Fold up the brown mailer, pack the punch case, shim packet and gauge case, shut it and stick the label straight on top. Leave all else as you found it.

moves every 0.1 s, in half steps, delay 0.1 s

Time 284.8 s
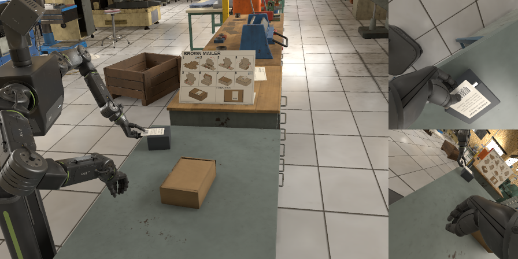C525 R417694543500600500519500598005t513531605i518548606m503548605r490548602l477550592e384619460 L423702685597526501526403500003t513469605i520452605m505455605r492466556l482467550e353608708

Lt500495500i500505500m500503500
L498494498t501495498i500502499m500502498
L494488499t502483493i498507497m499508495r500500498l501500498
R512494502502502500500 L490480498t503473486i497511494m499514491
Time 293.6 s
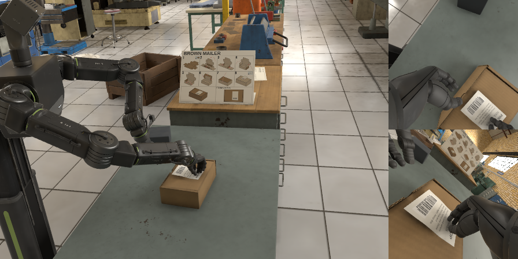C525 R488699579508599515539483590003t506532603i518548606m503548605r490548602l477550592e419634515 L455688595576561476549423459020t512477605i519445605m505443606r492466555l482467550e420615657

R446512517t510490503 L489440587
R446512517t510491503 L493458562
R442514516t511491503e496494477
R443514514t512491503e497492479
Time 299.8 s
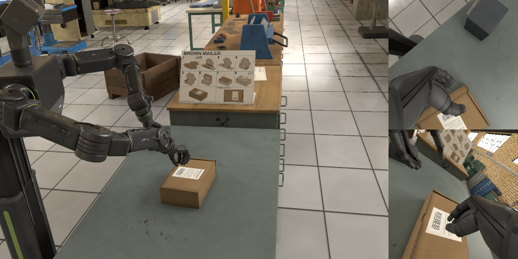C525 R471687581506599509565489575005t513531604i518548606m503548605r490548602l477550592e419621497 L458677617581558497557420483048t512491605i518429605m503431605r490430602l477430592e413602674

R404512552497546504500e486564532 L516488537491456494500t501487498i500506500m500505499
R408532551497546504500e487570551 L514488537491456494500t500498500i500502500m500501500
R425556548497546506500e487570565 L514488537489456494500t500503500i500501500
R446580541495546505500e487566577 L514488537489456494500i500498500
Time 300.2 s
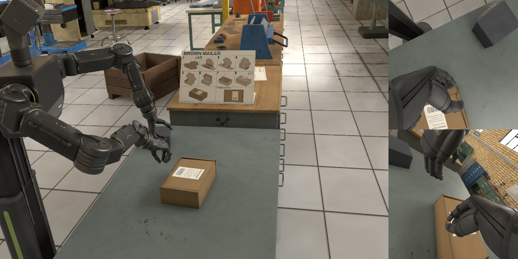C525 R452690590505600505586493551005t513531604i518548606m503548605r490548602l477550592e415635504 L462675626580557519556418506037t513484604i518434605m503434605r490432602l477431592e411602678

R470594533495544505500e484562580 L514488537489456494500
R487598526495544505500e478558577 L512490537489456494500e495488507
R501588518495544505500 L510488534489458494500e497480504
R508572512495544505500 L510486534489456494500
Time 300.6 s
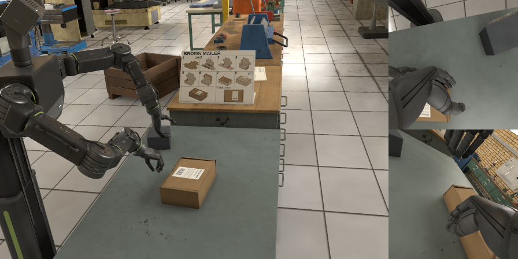C525 R447705596503600502596497529005t513531604i518548606m503548605r490548602l477550592e413643515 L464673632576556534550417524044t513489604i518433605m503433605r490432602l477431592e410602679

R507548505497536506500 L507488530491464494500
R504526501 L503492517494478497500
hold
hold
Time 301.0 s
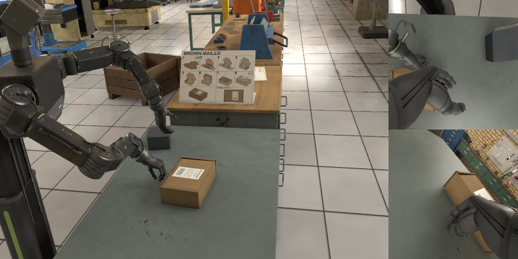C525 R448715598500600500600500507005t513531604i518548606m503548605r490548602l477550592e410649524 L466671638569556546541418539044t513489604i518432605m503433605r490432602l477431592e408600681

hold
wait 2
R498498498
R499498496500502500500 L497498495
hold
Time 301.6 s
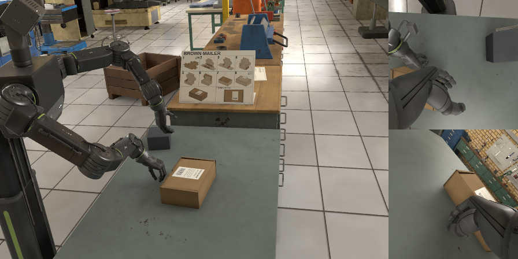C525 R448715598500600500600500507005t513531604i518548606m503548605r490548602l477550592e410649524 L466671638568556547541418540044t513489604i518432605m503433605r490432602l477431592e408600681

hold
hold
hold
R513500494 L500494510496486497500
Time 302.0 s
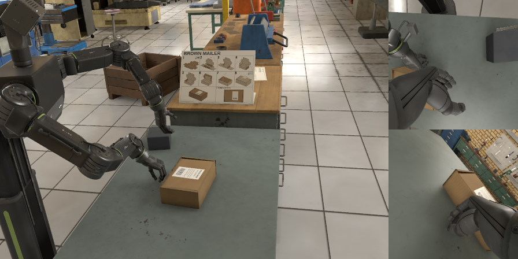C525 R449715597499600500600501506005t513531604i518548606m503548605r490548602l477550592e410649524 L466671638568556547541418540044t513489604i518432605m503433605r490432602l477431592e409600681

R526500488 L504492521492470497500
R533500487 L507490530491462494500
R533502487 L507488532489458494500
R533500487 L504486533489456492500
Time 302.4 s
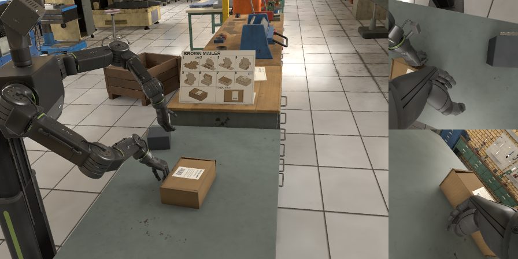C525 R453715596499600500600501506005t513531604i518548606m503548605r490548602l477550592e410649524 L467670642561557555531419549044t513489604i518432605m503433605r490432602l477431592e408600682

R537500486 L504486533489456492500
R544498483e511484504 L504488533489456494500
R548498480 L505488531489458494500
R548498480 L505488531489456494500
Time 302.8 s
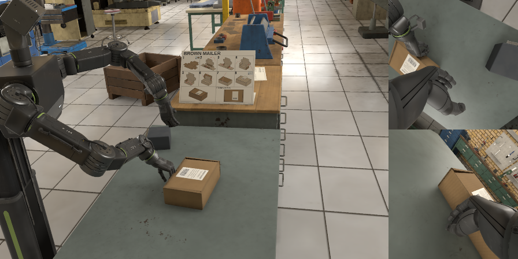C525 R460715594499600500600501506005t513531604i518548606m503548605r490548602l477550592e411647524 L467668648547559566513422561044t513489604i518432605m503433605r490432602l477431592e405601684

R542498483 L503488529489458492500
R526498488 L501490520491470494500
Rr499501500
hold
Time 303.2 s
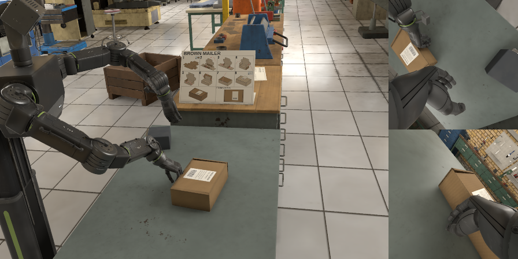C525 R467716591499600500600501506005t513531604i518548606m503548605r490548602l477550592e413645525 L468667654533562571496426567044t513489604i518432605m503433605r490432602l477431592e403601686

hold
Rr500502500
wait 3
R476482496500494500500t500494500i500506500m501506500r500507500l500506500 L499494508496486497500
R453464492500490500500t500489500i500511500m501511500r500511500l500509500 L501490518493472495500
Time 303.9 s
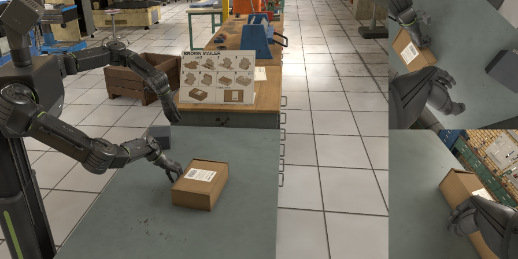C525 R467715591500600500600500506005t513531604i518548606m503548605r490548602l477550592e413645525 L468667654533562571495426567044t513489604i518432605m503433605r490432602l477431592e403601687

R430440480500486500500t500484500i500516500m500515500r500517500l500514500e503484434 L501488527489462494500
R419424466500486500500t500482500i500518500m500516500r500518500l500517500e504476419 L499488528489458492500
R421412450500486500500t500485500i500514500m500514500r500514500e504464407 L499488528489458492500
R430406437500486502500t500491500 L501486527489458492500
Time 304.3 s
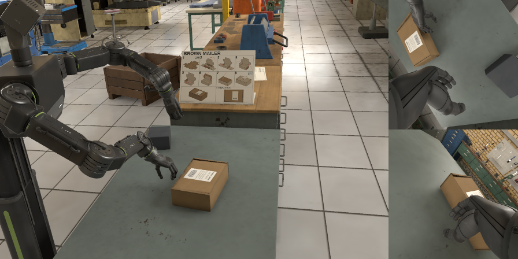C525 R457707589501600500599500513035t513516604i518564606m503563605r489565602l477565592e413643514 L468665658521566573479431569044t513489604i518432605m503433605r490432602l477431592e402601688

R444404423500486502500 L501486527487458494500
R456406413500484502500l500501500 L501488527487458494500e492492509
R464416402500484502500l500501500 L500488526489460492500
R470424393498484502500l500501500 L500486526489460492500
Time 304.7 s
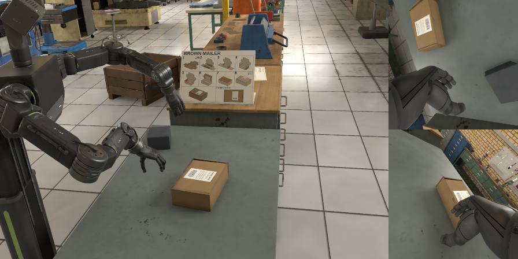C525 R447690576501600500598499521052t513507604i518572606m504572605r489573602l477572592e412635496 L468664663505571570459437566044t513489604i518432605m503433605r490432602l477431592e400600690

R475432384498486502500l500502500e449430386 L500486524489460492500
R478440381500486502500e434426387 L500486526487460492500
R481446377500486502500 L500486526487460492500
R481452375500486502500 L500486526487458492500
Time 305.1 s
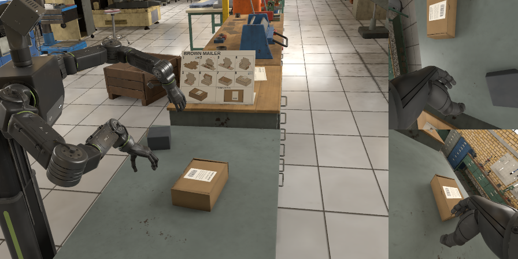C525 R442677554501600500595499531053t513507604i518572606m504572605r489573602l477574592e399621471 L468661668489576564438445556044t513489604i518432605m503433605r490432602l477431592e397599692

R481454373500486502500 L500486526487458492500
R482456371500486502500 L500486526487458492500
R484460371500486500500 L500486526489460494500
R484462371500486500500 L500486526489460494500
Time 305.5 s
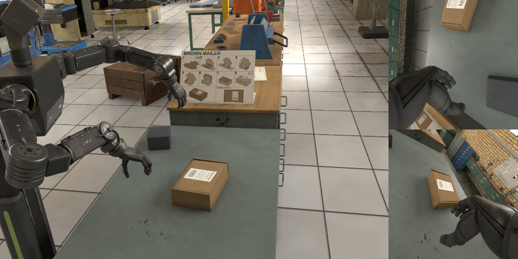C525 R439669532500600499592500540053t513507604i518572606m504572605r489573602l477574592e379609456 L468659673478582553423452542044t513489604i518432605m503433605r490432602l477431592e395600694

R486464372500486500500 L500486526489462492500
R486464372500486500500 L500486526487460492500
R486466372500486500500 L501486529487460492500
R488466372500486500500 L501486529487458492500
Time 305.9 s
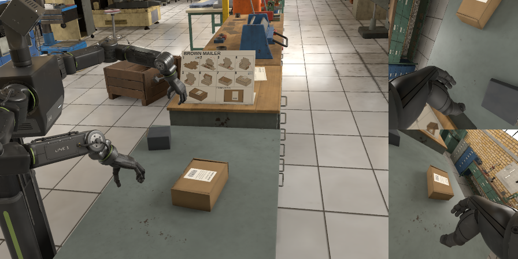C525 R437663512500600500588500547053t513507604i518572606m504572605r489573602l477574592e363603451 L468657676471586542414457527044t513489604i518432605m503433605r490432602l477431592e393600695

R489470378500486500500 L499486528487458492500
R489474388500486500500 L500484526485460491500
R492478407500486500500 L500486526485460491500
R492482430498486500500 L500486526487464492500
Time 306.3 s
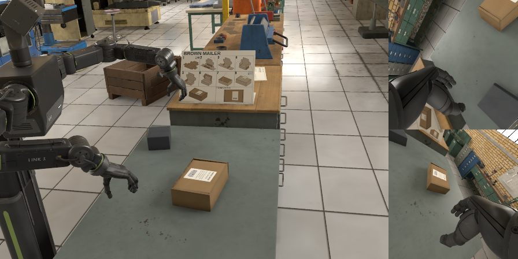C525 R435658490500600500584500554053t513507604i518572606m504572605r489573602l477574592e349597450 L468655681466590526407463508044t513489604i518432605m503433605r490432602l477431592e391600697

R495488459 L499490518493474495500
L498494510
R497498495500498500500
hold
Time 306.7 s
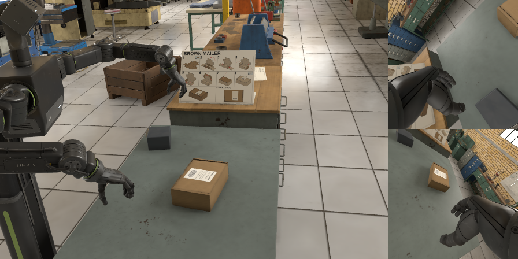C525 R434656481500600499581500559053t513507604i518572606m504572605r489573602l477574592e346596450 L468653684466593515406467494044t513489604i518432605m503433605r490432602l477431592e389600698

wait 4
R498500502 L498500502
hold
R498500502
hold
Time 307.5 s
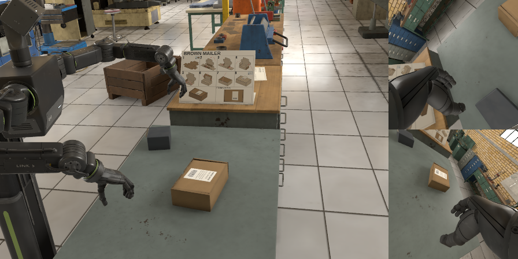C525 R434656481500600500580500559053t513507604i518572606m504572605r489573602l477574592e345596450 L468653684466593515406467493044t513489604i518432605m503433605r490432602l477431592e389600698

hold
R498496502 L498494502e502492500
R498484502e502492500 L498484502e504476501
R498466502e500480500 L498466500e502464498
R498452500e500470500 L498452500e502460498
R496448499e500464500 L498448500e502460498
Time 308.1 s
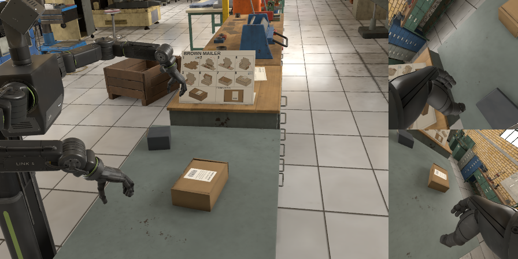C525 R434654481500600500580500559053t513507604i518572606m504572605r489573602l477574592e345595450 L468651684466593515406467493044t513489604i518432605m503433605r490432602l477431592e389596698

R496454499e502462500 L498454500e502460498
R498460502e502462500 L498460500e502460500
R498462500e504462499 L498462502e502460498
R498456500e504458499 L498456502e502458498
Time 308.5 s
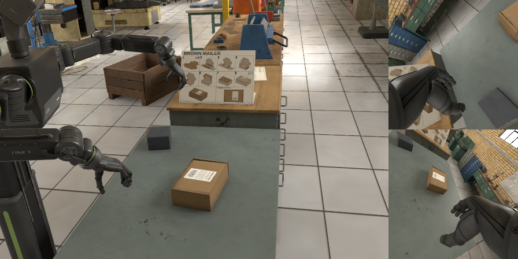C525 R434645481500600500580500559053t513507604i518572606m504572605r489573602l477574592e345588450 L468643684466593515406467493044t513489604i518432605m503433605r490432602l477431592e389589698

R498450500e504452501 L498448502e502452498
R498448502e504450501 L496448499e502450498
R498454502e504454499 L496454499e502454498
R498468502e506456499 L498470500e502460498
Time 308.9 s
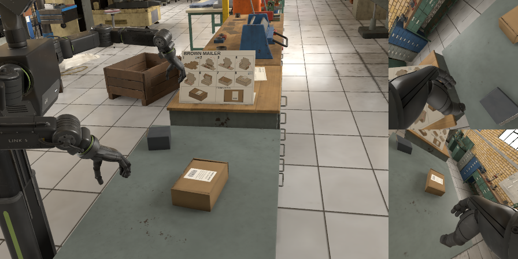C525 R434636481500600500580500559053t513507604i518572606m504572605r489573602l477574592e345578450 L468633684466593515406467493044t513489604i518432605m503433605r490432602l477431592e389579698

hold
hold
hold
hold
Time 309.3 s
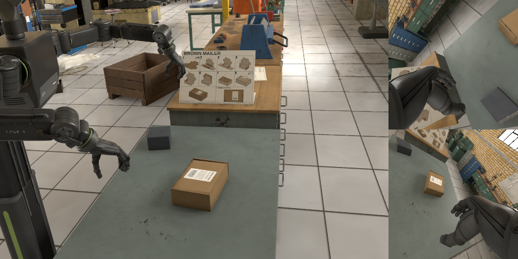C525 R434633481500600500580500559053t513507604i518572606m504572605r489573602l477574592e345574450 L468631684466593515406467493044t513489604i518432605m503433605r490432602l477431592e389576698

L496496501
hold
B502502500
B507507500
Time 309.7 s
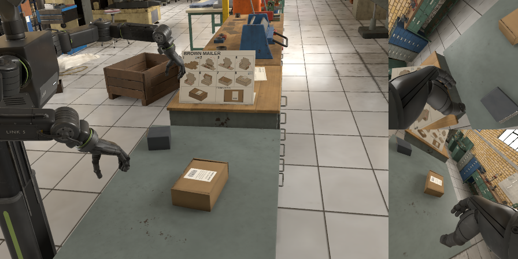C525 R434633481500600500580500559053t513507604i518572606m504572605r489573602l477574592e345574450 L468631684466593515406467493044t513489604i518432605m503433605r490432602l477431592e389576698

B514515500
B523524501
B530531501
B536537501
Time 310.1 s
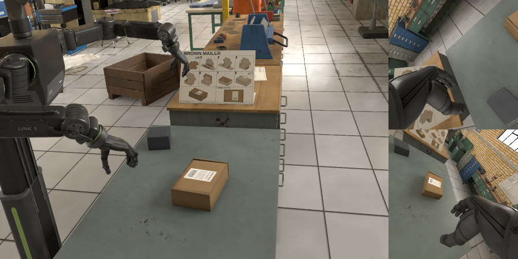C525 R441633488501600500580499559053t513507604i518572606m504572605r489573602l477574592e352574456 L475630691466593516406467493044t513489604i518432605m503433605r490432602l477431592e395576704

B540542501
B543544501
B544545501
R494498497 B544545501
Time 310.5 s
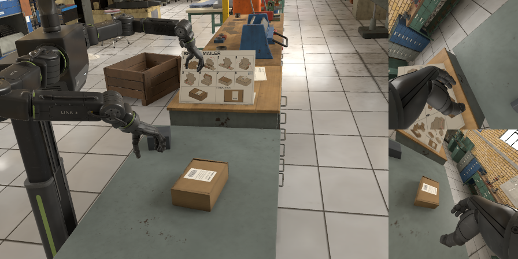C525 R462633511500600500580500560053t513507604i518572606m504572605r489573602l477574592e374574480 L495631714466593515406466493044t513489604i518432605m503433605r490432602l477431592e416576728

B542544501
B538540501
B533534501
B527528501
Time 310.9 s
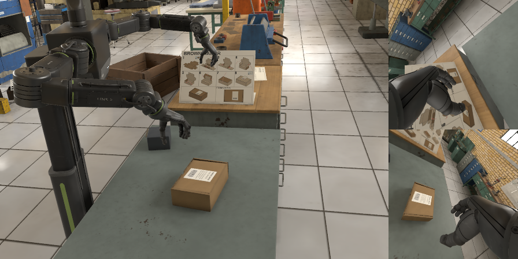C525 R478633528500600499580500560053t513507604i518572606m504572605r489573602l477574592e387574494 L510631732466593515406466493044t513489604i518432605m503433605r490432602l477431592e429576742

B520521501
B512512500
hold
hold
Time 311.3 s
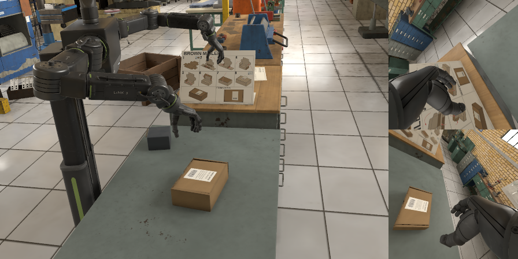C525 R485633537500600499580500560053t513507604i518572606m504572605r489573602l477574592e395574504 L518631740466593515406466493044t513489604i518432605m503433605r490432602l477431592e437576752

hold
hold
hold
hold
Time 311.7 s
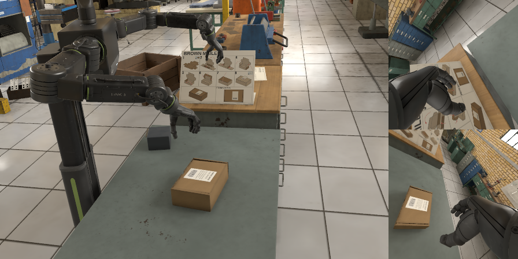C525 R484633535501600500580500560053t513507604i518572606m504572605r489573602l477574592e396574504 L516630738466593515406467493044t513489604i518432605m503433605r490432602l477431592e438576752

hold
hold
hold
hold
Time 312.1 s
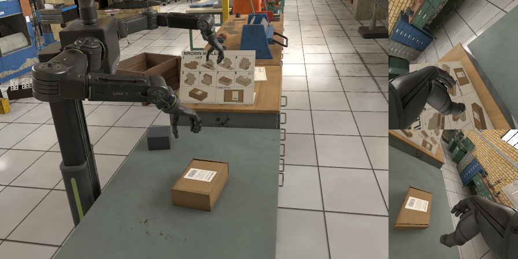C525 R485633536500600500580500560053t513507604i518572606m504572605r489573602l477574592e396574504 L517631739466593515406466493044t513489604i518432605m503433605r490432602l477431592e438576752

hold
hold
L499494516494486497500
L500486533489472494500
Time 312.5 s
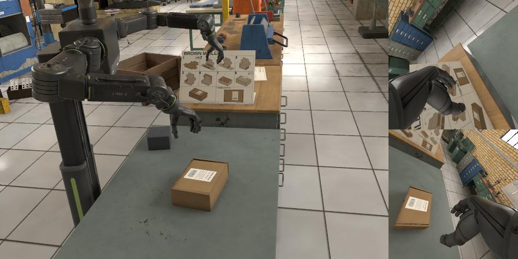C525 R485633535500600500580500560053t513507604i518572606m504572605r489573602l477574592e396574504 L517631739466593515406467492044t513489604i518432605m503433605r490432602l477431592e438576752

L500476549485460491500
L500472559485458491500
L501470567485458491500
L502470569483458491500
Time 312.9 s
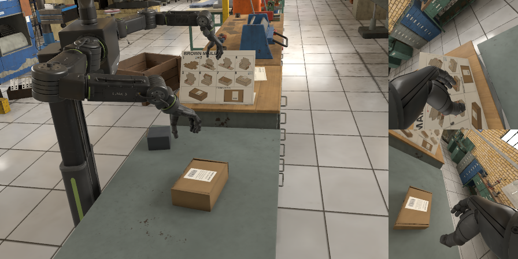C525 R484633535500600500580500560053t513507604i518572606m504572605r489573602l477574592e396574504 L518627747468595499409469473044t513489604i518432605m503433605r490432602l477431592e436576753

L504472570483458491500
L502474569485458491500
L502474569485458491500
L502474569485458491500
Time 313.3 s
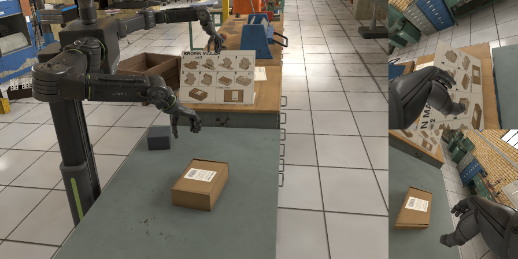C525 R485633535500600500580500560053t513507604i518572606m504572605r489573602l477574592e396574504 L519622759476595482417470454044t513489604i518432605m503433605r490432602l477431592e434575754

L502476569486458489500
L500480569486458489500
L500482569485458491500
L502486571485458491500
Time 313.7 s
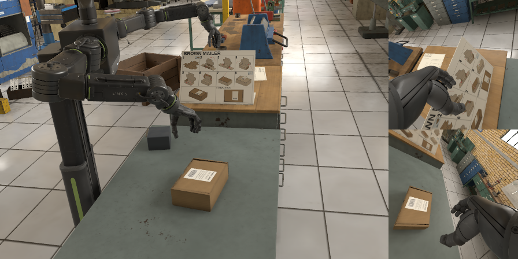C525 R484633535500600500580500560053t513507604i518572606m504572605r489573602l477574592e396574504 L520618771488594467429469437044t513489604i518432605m503433605r490432602l477431592e434575754

L502490571485458491500
L502494569485458491500
L501502565487458492500
L500508559487458492500
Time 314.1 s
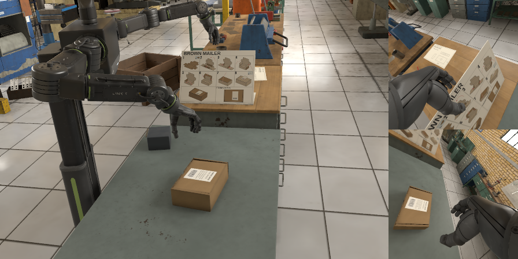C525 R485633536500600500580500560053t513507604i518572606m504572605r489573602l477574592e396574504 L521616785504590456448464422044t513489604i518432605m503433605r490432602l477431592e440575750

L498514546487458492500
L498514534487460492500
L497510520491472494500
hold
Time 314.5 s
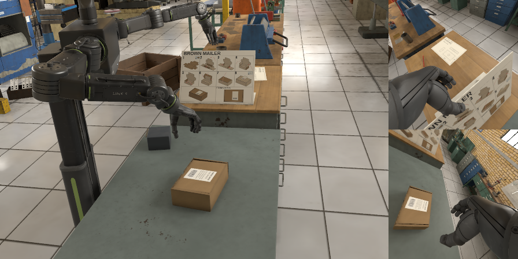C525 R485633536500600500580500560053t513507604i518572606m504572605r489573602l477574592e396574504 L522619791518586452464460416044t513489604i518432605m503433605r490432602l477431592e444575748

hold
hold
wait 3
L496498497
hold
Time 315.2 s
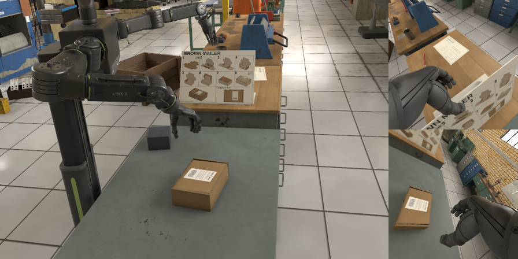C525 R485633536500600500580500560053t513507604i518572606m504572605r489573602l477574592e396574504 L522619792520585451467459415044t513489604i518432605m503433605r490432602l477431592e445576748

hold
hold
L506532487498500500500
L517562474
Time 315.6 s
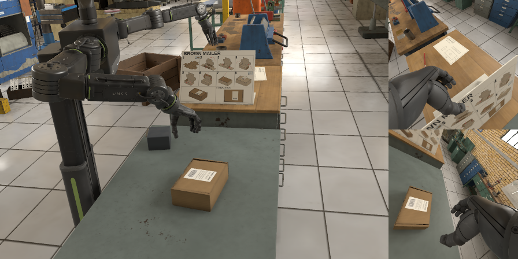C525 R484633536500600500580500560053t513507604i518572606m504572605r489573602l477574592e396574504 L522619792520585451467459415044t513489604i518432605m503433605r490432602l477431592e444576748

L521582463e505534497
L519578459498500500500e496528499
L513564462e496524501
L507546471
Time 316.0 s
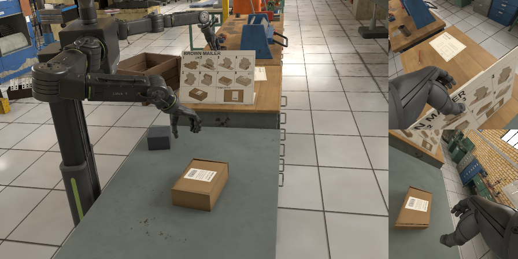C525 R485633536500600500580500560053t513507604i518572606m504572605r489573602l477574592e396574504 L526631786520585451467458415044t513489604i518432605m503433605r490432602l477431592e445581747

L501526482
hold
hold
hold
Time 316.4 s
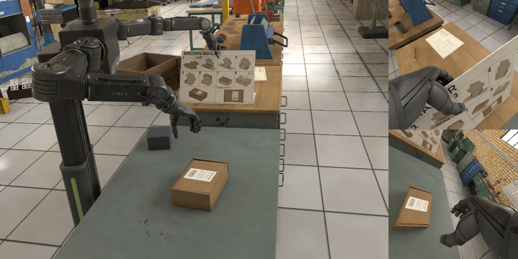C525 R484633536500600500580500560053t513507604i518572606m504572605r489573602l477574592e396574504 L527638783520584450467458416044t513489604i518432605m503433605r490432602l477431592e444583748

Lt500497500i500503500m500503500r500503500l500501500
Lt500495500i500505500m500505500r500505500l500503500
Lt500495500m500505500r500505500
Lt500495500i500505500m500505500r500505500l500503500
Lt500496500i500505500m500505500r500506500l500503500
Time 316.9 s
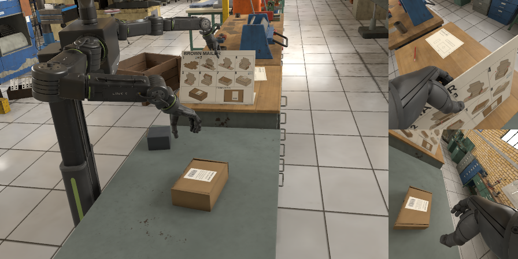C525 R485633536500600500580500560053t513507604i518572606m504572605r489573602l477574592e396574504 L527638783520584450467458416035t513485605i518437605m503437605r490437602l477433592e444583748

Lt500496500m500505500r500506500
Lt500496500i500504500m500505500r500506500l500503500
Lt500496500i500505500m500505500r500506500l500503500
Lt500496500m500505500r500506500
